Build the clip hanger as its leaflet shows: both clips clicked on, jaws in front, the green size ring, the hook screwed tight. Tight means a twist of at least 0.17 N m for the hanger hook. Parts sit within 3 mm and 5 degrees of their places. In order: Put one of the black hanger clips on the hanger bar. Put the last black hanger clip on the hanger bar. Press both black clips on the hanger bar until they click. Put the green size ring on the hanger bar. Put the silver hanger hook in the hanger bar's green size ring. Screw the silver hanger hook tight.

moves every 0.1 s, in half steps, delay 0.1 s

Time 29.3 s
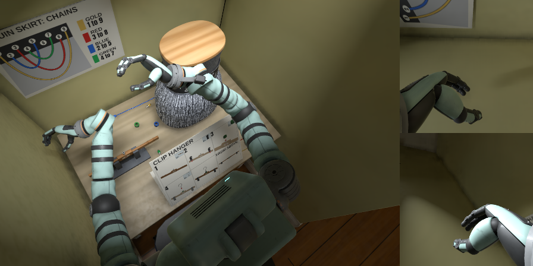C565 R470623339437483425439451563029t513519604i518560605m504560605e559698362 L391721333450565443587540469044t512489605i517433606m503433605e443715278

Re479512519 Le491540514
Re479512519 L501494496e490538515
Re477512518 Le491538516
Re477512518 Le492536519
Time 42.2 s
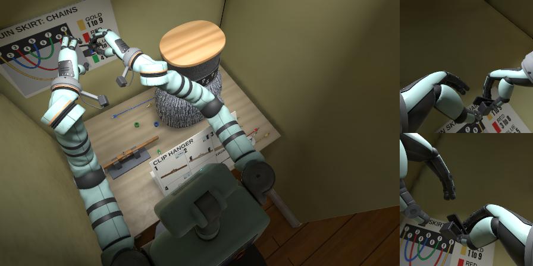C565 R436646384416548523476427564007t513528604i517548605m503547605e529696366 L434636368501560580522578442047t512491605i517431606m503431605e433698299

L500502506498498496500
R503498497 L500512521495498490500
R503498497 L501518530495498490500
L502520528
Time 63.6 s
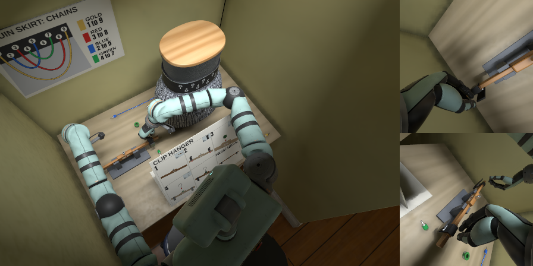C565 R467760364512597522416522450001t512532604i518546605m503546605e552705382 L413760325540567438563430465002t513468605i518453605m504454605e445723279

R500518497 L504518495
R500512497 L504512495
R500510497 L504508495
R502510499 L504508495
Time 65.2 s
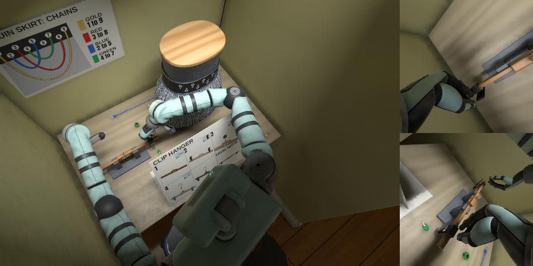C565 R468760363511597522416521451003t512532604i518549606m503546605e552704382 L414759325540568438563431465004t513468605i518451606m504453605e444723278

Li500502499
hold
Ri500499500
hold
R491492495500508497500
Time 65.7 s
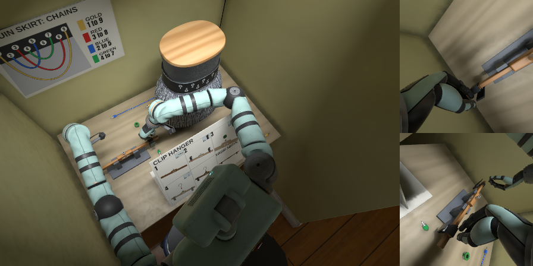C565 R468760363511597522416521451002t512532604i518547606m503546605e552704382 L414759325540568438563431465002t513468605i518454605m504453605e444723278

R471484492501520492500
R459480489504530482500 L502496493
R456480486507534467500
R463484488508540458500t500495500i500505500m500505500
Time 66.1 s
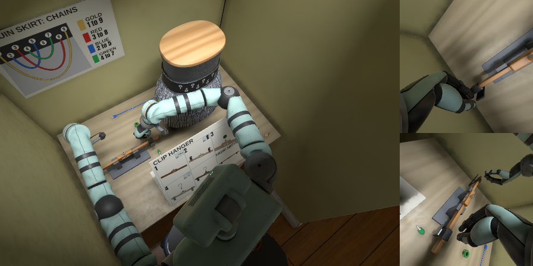C565 R464758363518596521412526459002t512532604i518546606m503546605e544701379 L414759325540568438563431465002t513468605i518454605m504453605e444723278

R471494495509546460500
R474510502510552467500
R476522511513556477500t500495500i500505500m500505500
R478532517514560489500i500504500
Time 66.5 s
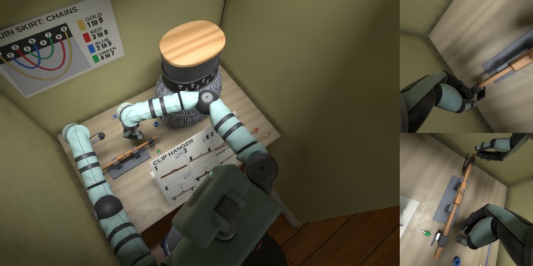C565 R456757361555583512417555495011t512528604i518551606m503551605e523695368 L413759325540568438563431464002t513468605i518454605m504453605e444723278

R479538522514562499500t500494500i500506500m500506500
R478540524516562508500t500496500i500504500m500503500
R479542529517560512500t500494500i500505500m500505500
R481544535519558518500t501496500
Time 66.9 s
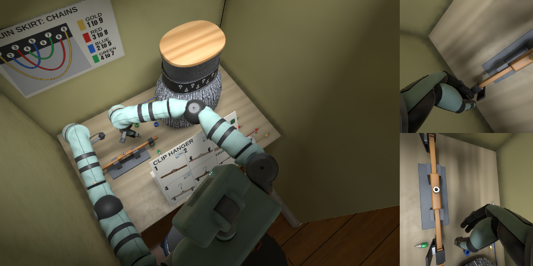C565 R451765366559580493427557539022t512522604i518557606m503557605e514699361 L413759325540568438563431464002t513468605i518454605m504453605e444723278

R481544540521558524500t501494500i500506500m500506500
R482540549522552531500t500497500i500503500m500503500e498518494
R483534556525544539500t500494500i500506500m500506500e509510508
R486524564527536545500e519508521
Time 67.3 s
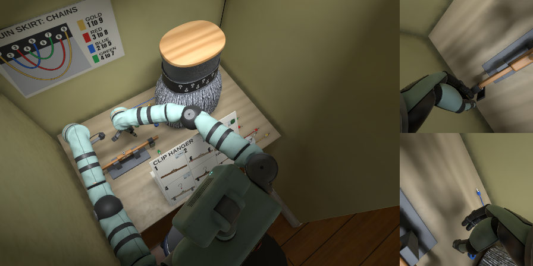C565 R446774373543589483442541571032t513517604i518562606m503562605e512703358 L413759325540568438563431464002t513468605i518454605m504453605e444723278

R495518565526524546500e526506528
R507512558522514538500
R520508542515506526500
R521506524509502515500
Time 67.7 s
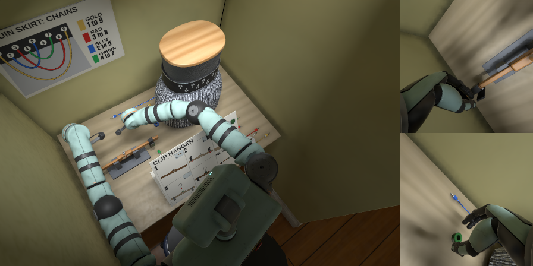C565 R442780389507600496454507589041t513513604i518566606m503566605e518702364 L413759325540568438563431464002t513468605i518454605m504453605e444722278

R512500509
hold
hold
hold
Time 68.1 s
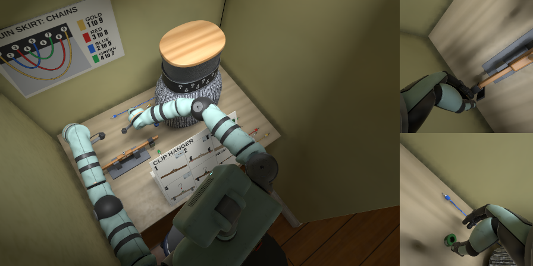C565 R444781392500600500455500589041t513513604i518566606m503567605e521702367 L414759325540568438563431465002t513468605i518454605m504453605e444722278

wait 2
R504496499
hold
R503496498
hold
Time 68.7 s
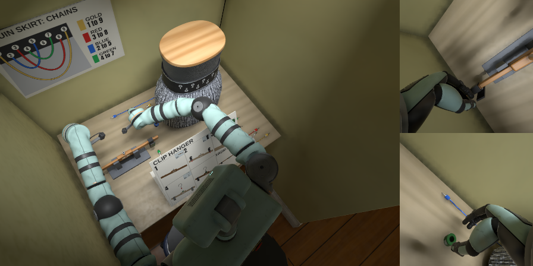C565 R444781392500600500455500589041t513513604i518566606m503567605e522702367 L414759325540568438563431464002t513468605i518454605m504453605e444722278

hold
R503514498
R503532498
R503538498
R503534498
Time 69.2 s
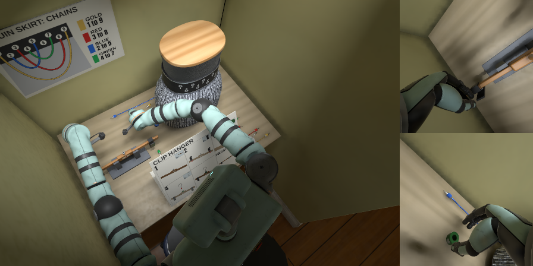C565 R445785392500600500455500589041t513513604i518566606m503567605e521705366 L414759325540568438563431464002t513468605i518454605m504453605e444722278

R503526498
R502518496
R502508496
R503502498
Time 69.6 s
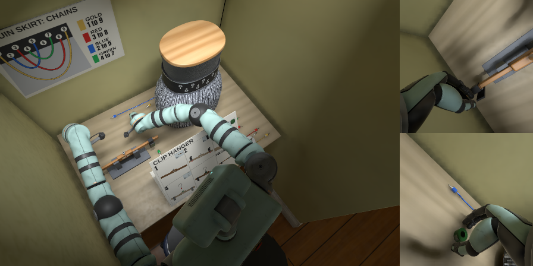C565 R445791392500600500455500589041t513513604i518566606m503567605e520710364 L413759325540568438563431464002t513468605i518454605m504453605e444722278

hold
hold
R502496499t500504500i500497500m500497500
Rt500506500i500495500m500495500
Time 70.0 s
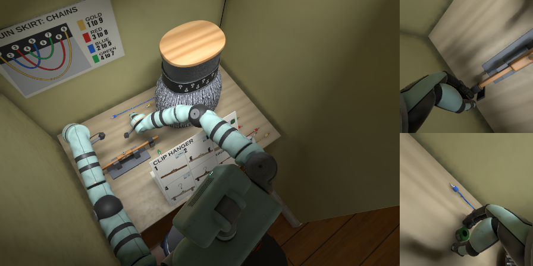C565 R445793392500600500455500589041t513513604i518566606m503566605e520710364 L414759325540568438563431464002t513468605i518454605m504453605e444722278

Rt500506500i500494500
Rt500505500i500494500m500495500
Rt500504500i500494500m500495500
Rt500504500i500494500m500495500
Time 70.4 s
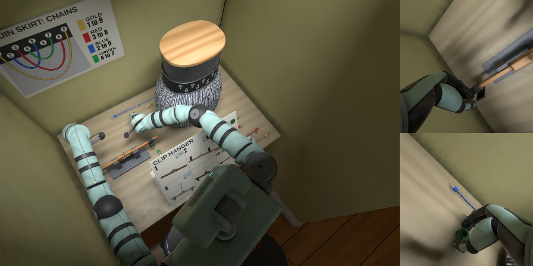C565 R445793392500600500455500589030t513519604i518560606m503561605e520711364 L414759325540568438563431464002t513468605i518454605m504453605e444722278

Rt500504500i500494500m500495500
Rt500504500i500494500m500495500
Rt500499500m500495500
Rt500502499i500497499m501500500
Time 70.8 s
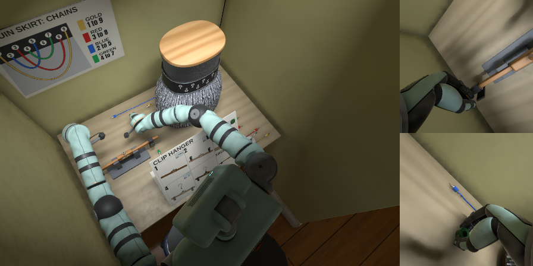C565 R445793392500600500455500589020t513522605i518554606m503555605e520711364 L414759325540568438563431464002t513468605i518454605m504453605e444722278

Rt500508498i499496498m501500499
Rt501513497i499495498m500499499
Rt501511498
R503492498t501506499i500496499m500497499
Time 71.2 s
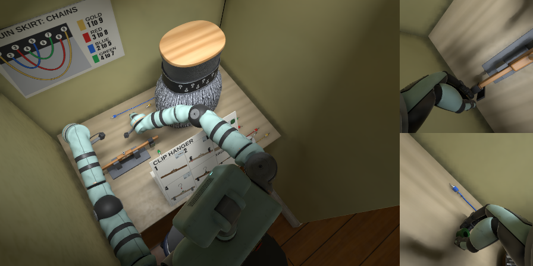C565 R445793392500600500455500589018t513523604i518552605m504555605e520711364 L414759325540568438563431464002t513468605i518454605m504453605e444722278

R503484498
R503474498
R503466498
R502456499e501472507
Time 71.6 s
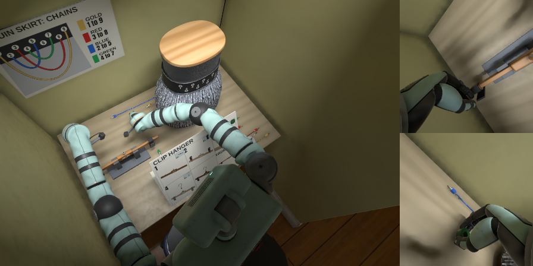C565 R445789392500600500455500589018t513523604i518552605m503555605e521709365 L413759325540568438563431464002t513468605i518454605m504453605e444722278

R502452499e501468507
R502468496e500484503
R503486498498500501500
hold
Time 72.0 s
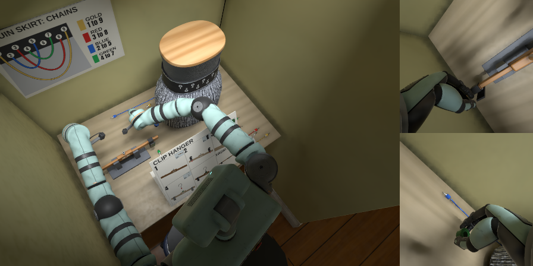C565 R445782392500600500455500589018t513523604i518552605m503555605e522702367 L413759325540568438563431464002t513468605i518454605m504453605e444723278

hold
R492478481501496502500
R487458460503490508500
R492446438505482514500
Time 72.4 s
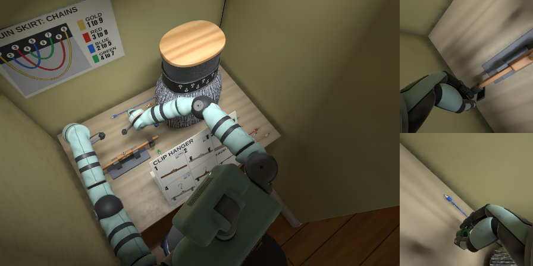C565 R443779390498600500453499588018t513523604i518552605m503555605e522701367 L413759325540568438563431465002t513468605i518454605m504453605e444723278

R499442420509474515500
R495454405517474502500t500507498i500495499
R490468396522480486500t500508498m500496499e454470460
R491466393512486480500t500509498
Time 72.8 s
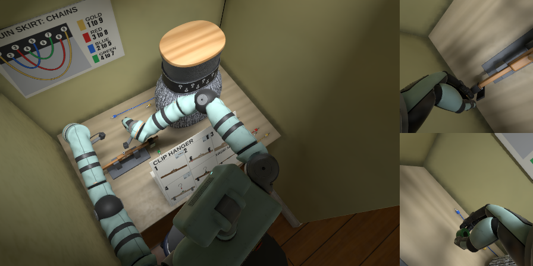C565 R442770375491599508440489579018t513523604i518552605m503555605e523692369 L414759325540568438563431465002t513468605i518454605m504453605e444723278

R494454398500490480500i499494498m500495498
R499450410490492487500
R501452423485492494500
R496466440486494498500
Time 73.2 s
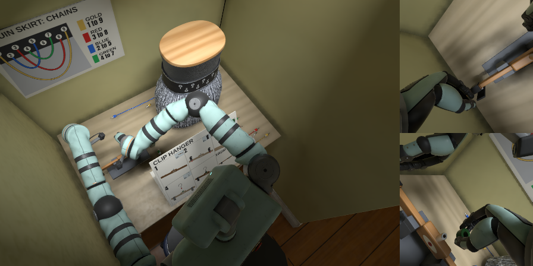C565 R441760351503600509431495573017t513523604i518551605m503555605e516683361 L413759325540568438563431464002t513468605i518454605m504453605e444723278

R491482456490496500500
R493490475
R500496490497498500500
hold
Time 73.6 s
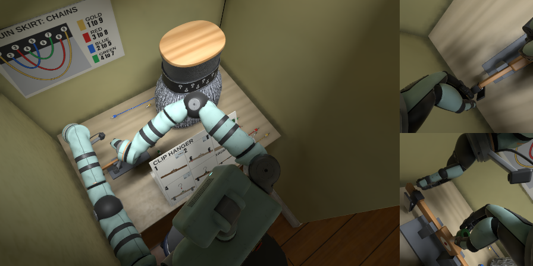C565 R439757343503600503429500571017t513523604i518551605m503555605e514681358 L414759325540568438563431464002t513468605i518454605m504453605e444723278

R503496500t501510498i500495499
R502498499
R502504499500500503500
R504510499499500506500
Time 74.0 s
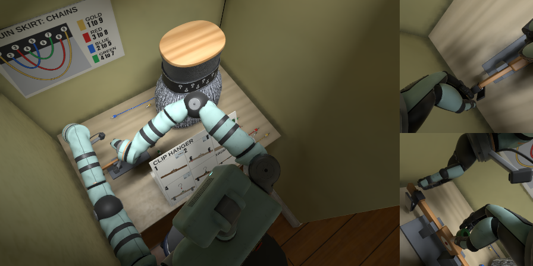C565 R439757343503600502429500570017t513524605i518551606m503555605e514681358 L414759325540568438563431464002t513468605i518454605m504453605e444723278

R504510499
R502508499
R502506499
R502508499
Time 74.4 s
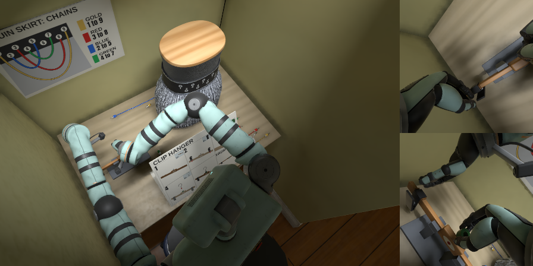C565 R439760343500600502429499570017t513524605i518551606m503555605e515683359 L414759325540568438563431464002t513468605i518454605m504453605e444723278

R502510499
R502512499
R502510499
R502508499
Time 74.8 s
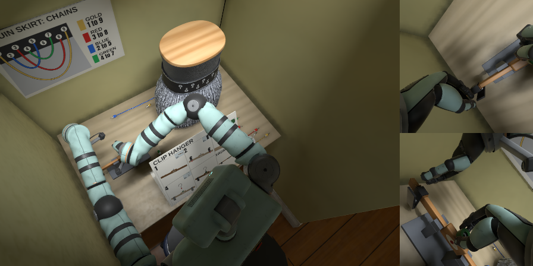C565 R439763343501600502429499570017t513524605i518551606m503555605e514685359 L413759325540568438563431464002t513468605i518454605m504453605e444723278

R503504500
hold
R503498498
Re496496495
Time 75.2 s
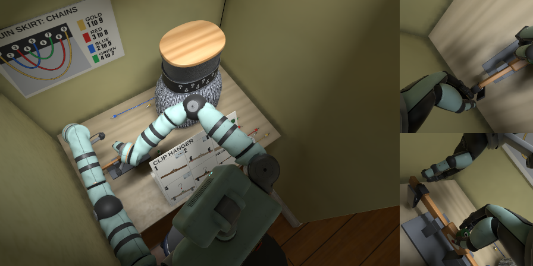C565 R439764343500600502429499570017t513524605i518551606m503555605e514686359 L413759325540568438563431464002t513468605i518454605m504453605e444723278

hold
hold
Rt500507498i500497499m500497499
Rt500503500i500499500m500499500
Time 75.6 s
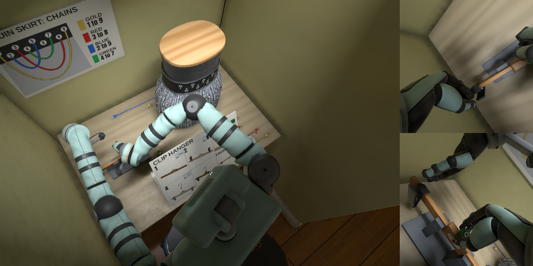C565 R439764343500600502429499570017t513524605i518551606m503555605e514685359 L413759325540568438563431464002t513468605i518454605m504453605e444723278

Rt500499500i500501500m500501500
Rt500499500i500501500m500501500
Rt500498500i500502500m500502500
Rt500498500i500503500m500502500
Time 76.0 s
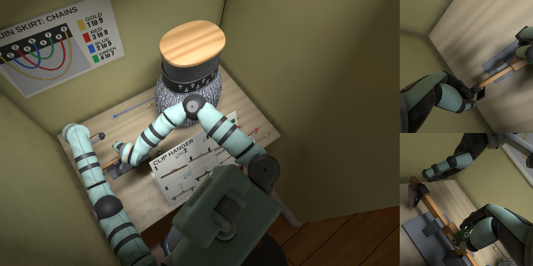C565 R439764343500600502429499570020t513522605i518552606m503556605e514685359 L414759325540568438563431464002t513468605i518454605m504453605e444723278

Rt500495500i500507500m500505500
Rt500492500i500512500m500509500
Rm501506500
Rt500496500
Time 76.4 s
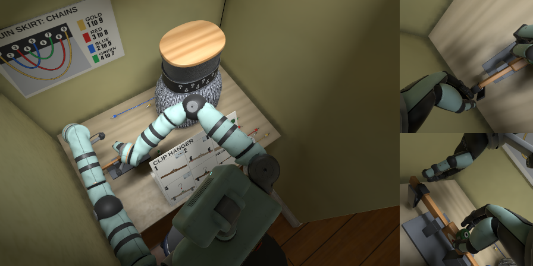C565 R439764343500600502429499570034t513516605i518562606m503563605e514685359 L413759325540568438563431464002t513468605i518454605m504453605e444723278

Ri499501499
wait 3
R502496499
R502486499
R502472499
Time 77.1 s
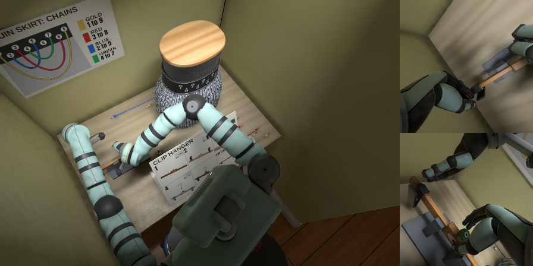C565 R439764343501600502429499570038t513513605i517564605m504564605e514685359 L413759325540568438563431464002t513468605i518454605m504453605e444723278

R502462499
R502460499
R502472499
hold
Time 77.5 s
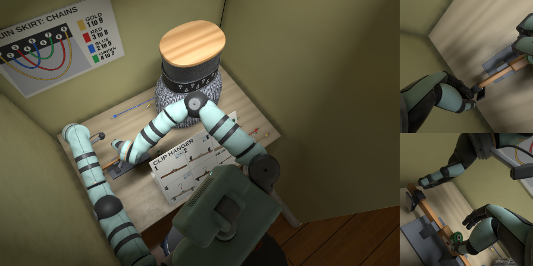C565 R439757343500600502429499570038t513513605i517564605m504564605e515681359 L413759325540568438563431464002t513468605i518454605m504453605e444723278

hold
hold
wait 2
Rt500498500i500504501m500497498
Rt500491501i498512502m500483489
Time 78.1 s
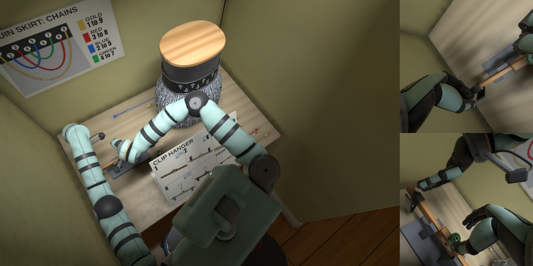C565 R439756343500600502429499570038t513513605i517564605m504564605e515680359 L413759325540568438563431464002t513468605i518454605m504453605e444723278

Rt500482500i497519500m501477476
Rt500480498i496519498m501478465
Rt500485497i497513497m502489470
hold
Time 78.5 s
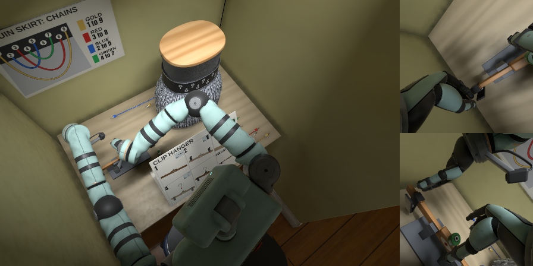C565 R439756343501600502429499570054t512495605i514586605m505538574e515680359 L413759325540568438563431464002t513468605i518454605m504453605e444723278

Rm500499493
hold
R507496502500502500500
R525498519498512494500
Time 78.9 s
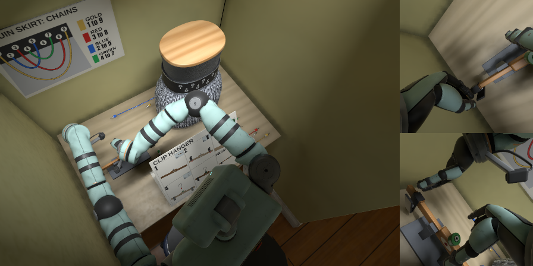C565 R439756343501600502429499571061t512490603i513589604m505536563e515680359 L413759325540568438563431464002t513468605i518454605m504453605e444723278

R547498537494522489500
R571482546492530483500
R588462548488534479500
R596448539484532477500
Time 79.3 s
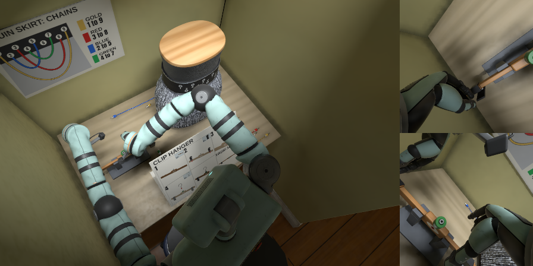C565 R451754351510599496443509582061t512489603i513589604m505536563e520677363 L413759325540568438563431464002t513468605i518454605m504453605e444723278

R602440530484530477500t500505502i500497501
R605438527485530481500t500507502i500498501
R606444529483530485500t500511503i500494502m500500498
R610454531481530489500t500504500i500497501m500501500
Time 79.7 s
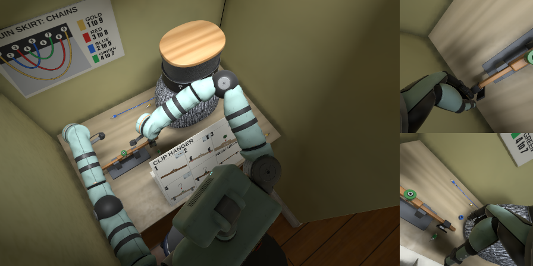C565 R474742358520596481466525590055t513494605i513587604m505536562e536665369 L414759325540568438563431465002t513468605i518454605m504453605e444723278

R614464536481532492500t500503500i500495501
R616478542484534495500i500496500m500500501
R615488547484536499500t500502499
R616498549486538501500t500502499i500497499
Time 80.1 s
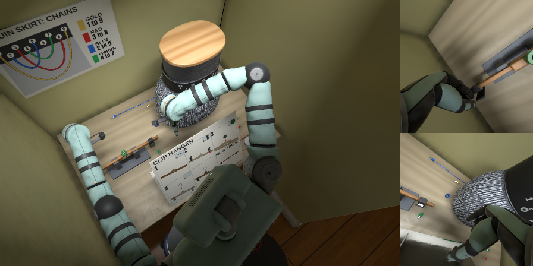C565 R499736366515592463489538592047t513499605i513580606m505537562e560660375 L414759325540568438563431465002t513468605i518454605m504453605e444723278

R616506549486538501500t500503500i500496500
R614514549487538500500t500504500i500495500
R614520549487540500500
R612524547489542499500t500507500i500494500m500500498
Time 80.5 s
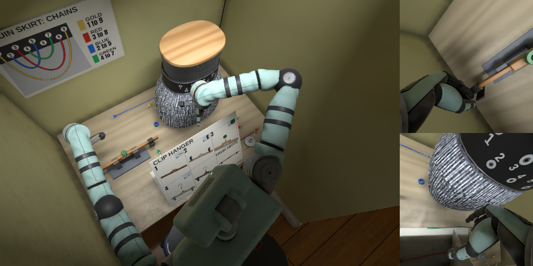C565 R523739377501587451515548586041t513503605i513576605m505537563e589666375 L414759325540568438563431465002t513468605i518454605m504453605e444723278

R611528545489542496500t500503500i500496500m501500500
R613532541488542494500t500503500i500496500m500500501
R613536539488544491500t500503500i500495500m500500501
R611540533489546486500
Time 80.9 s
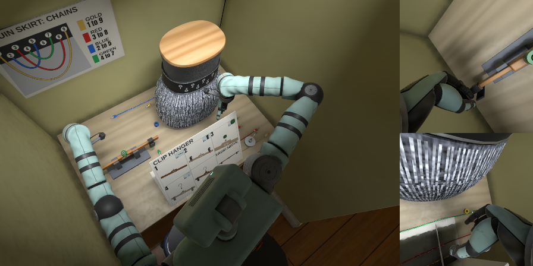C565 R547746387485582445542556572034t513507605i513571605m505537563e610674368 L414759325540568438563431465002t513468605i518454605m504453605e444723278

R610542528488546481500t500503500i500495500
R612546520486548473500t500504500i500496500
R610550511484548467500t500504500i500495500
R604552500482550461500t500504500
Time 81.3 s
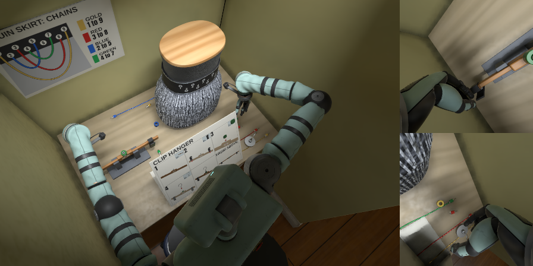C565 R571756392478579443572553545027t513511605i513565605m505537563e618678363 L414759325540568438563431465002t513468605i518454605m504453605e444723278

R597554491480550455500t500504500
R583554483479548453500t500501500i500498500
R570554476479546453500t500505499i500494499m500500499e447524546
R548554470479542453500t500501500i500499500m500500499e443538547
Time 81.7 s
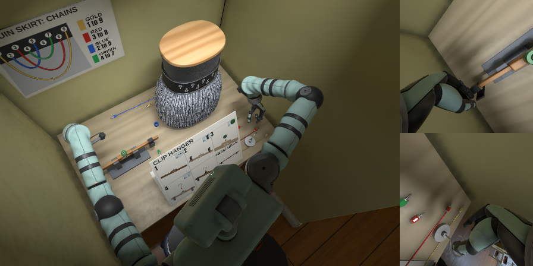C565 R591769390481576438596529506022t513515605i513561605m505537563e612679368 L414759325540568438563431464002t513468605i518454605m504453605e444723278

R526556465481536459500t500501500i500501500m499500500e436548547
R497546470486526473500m500500501
R476532478492514483500
R480514488t500501500
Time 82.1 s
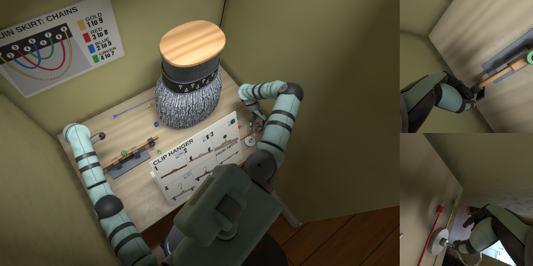C565 R595779384484572433598504481020t513516604i513561605m505537562e600687377 L414759325540568438563431465002t513468605i518454605m504453605e444723278

R494502495
hold
hold
hold
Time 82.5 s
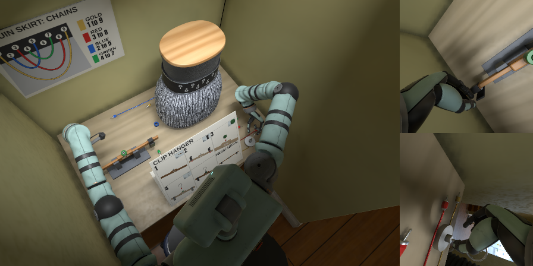C565 R593782383485572432598500479019t513517604i513561605m505537563e597689378 L414759325540568438563431464002t513468605i518454605m504453605e444723278

hold
R499494498
R496494498
R499496498500502500500
hold
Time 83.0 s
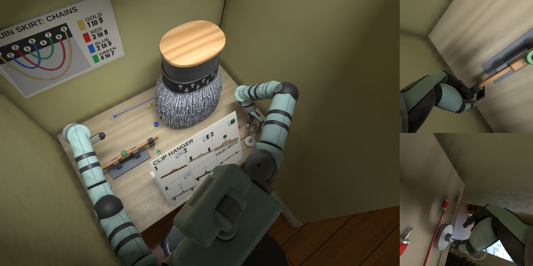C565 R592781383485572432598500479019t513517604i513561605m505537563e597689378 L414759325540568438563431465002t513468605i518454605m504453605e444723278

hold
hold
R499510483502504499500
R498524471500510497500
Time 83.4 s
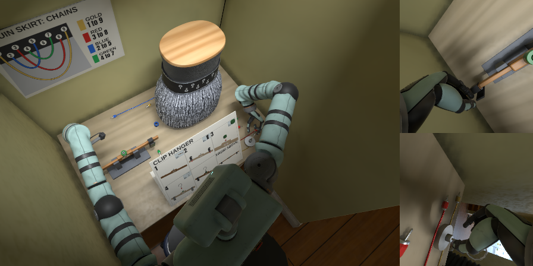C565 R592782383484572432598500478019t513517604i513561605m505537563e597689378 L414759325540568438563431465002t513468605i518454605m504453605e444723278

R497526470e501524502
R496524472e503520500
R497518477
R497510482
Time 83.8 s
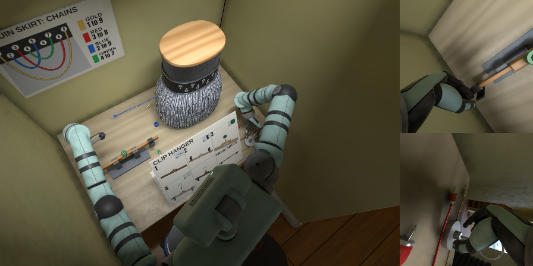C565 R592788377483572433597499474019t513517604i513561605m505537563e597693379 L414759325540568438563431465002t513468605i518454605m504453605e444723278

R497506490
R498502494
hold
Rt500503500i499498500
Rt500505500i499495500
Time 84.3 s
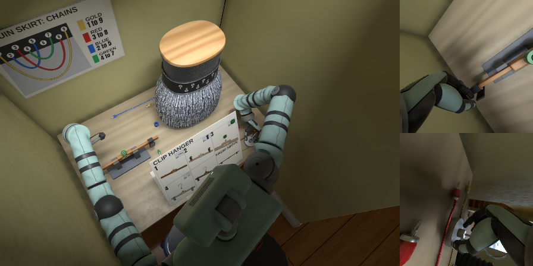C565 R591790375483572433597499474019t512517604i513561605m505537563e597694379 L414759325540568438563431465002t513468605i518454605m504453605e444723278

R502496496i500495500
R502492496t500504500i500495500
R500486497t500504500i500495500
R499476498t500504500i500495500
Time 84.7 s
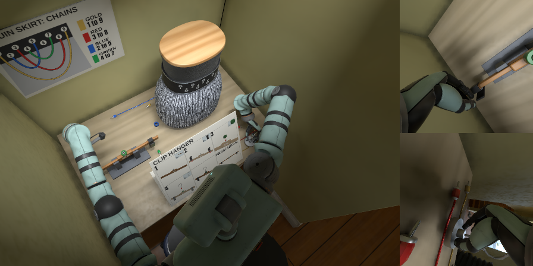C565 R591790375483572433597499474012t512522604i513556605m505537563e597694379 L414759325540568438563431465002t513468605i518454605m504453605e444723278

R499466498t501504500i501495500
R500456497t501504500i501494500
R500452497t500504500i500495500
R500468497t500504500i500494500
